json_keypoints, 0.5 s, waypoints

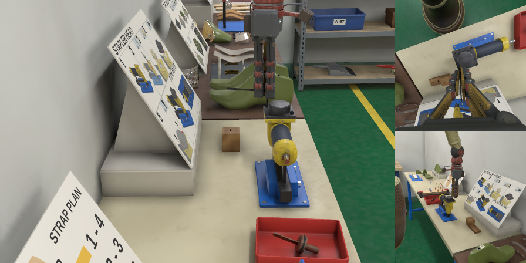R 525 66 990, 1 0 -100, 24 97 0, 3. Base. Camera 583 1171 1355, 8 -92 -39, -100 -7 -3
{"arm": {"points": [523.5, 65.8, 1110.3, 522.3, 54.6, 990.3, 527.9, 76.9, 990.4]}, "base": [0.0, 0.0, 0.000]}

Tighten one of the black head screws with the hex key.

{"arm": {"points": [518.9, 61.9, 1109.6, 510.2, 60.8, 989.5, 530.1, 62.9, 989.7]}, "base": [0.0, 0.1, 0.000]}
